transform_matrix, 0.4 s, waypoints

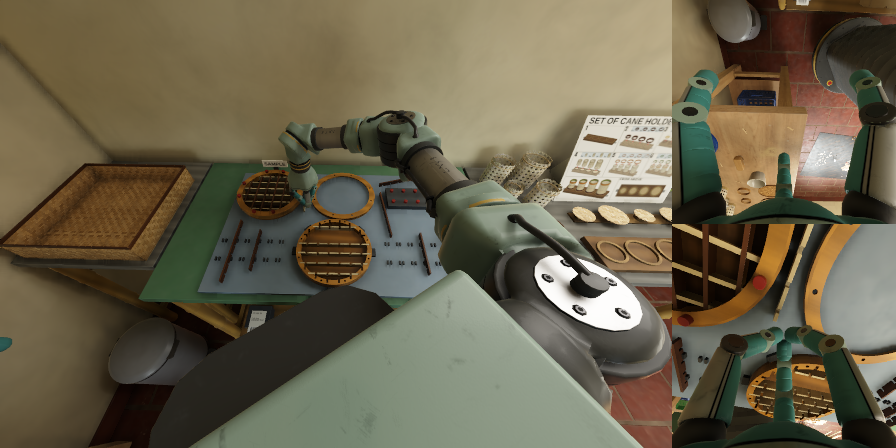R 602 -219 69, 0 -1 -100, -65 -76 1, 4, tips 0 -10 146, 8 5 146, -9 5 146. L 359 402 316, 0 0 -100, 0 -100 0, 142, tips 0 82 147, 71 -41 147, -71 -41 147. Base. Head -30 53. Camera 91 -36 645, 52 -31 -80, -51 -86 0
right matrix: 0.756 -0.654 -0.004 0.602 -0.654 -0.756 -0.005 -0.219 0.000 0.007 -1.000 0.069; gripper: 0.004; thumb: 0.000 -0.010 0.146; index: 0.008 0.005 0.146; middle: -0.009 0.005 0.146
left matrix: 1.000 0.000 -0.002 0.359 0.000 -1.000 -0.001 0.402 -0.002 0.001 -1.000 0.316; gripper: 0.142; thumb: 0.000 0.082 0.147; index: 0.071 -0.041 0.147; middle: -0.071 -0.041 0.147
base: 0.000 0.000 0.000
head: -0.531 0.919

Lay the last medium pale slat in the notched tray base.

right matrix: 0.849 -0.528 -0.001 0.621 -0.528 -0.849 0.002 -0.218 -0.002 -0.001 -1.000 0.063; index: 0.009 0.005 0.146
left matrix: 1.000 0.000 -0.001 0.359 0.000 -1.000 -0.001 0.402 -0.001 0.001 -1.000 0.316
base: 0.000 0.000 0.001
